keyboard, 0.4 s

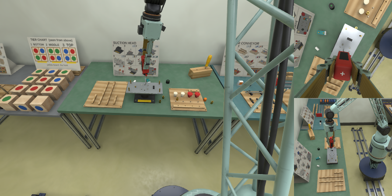R -11 394 680, -13 99 -2, 26 1 -97, 41. Camera 674, 0 72 69, 100 0 0

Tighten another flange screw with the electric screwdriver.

> a23 f8 s21 x11
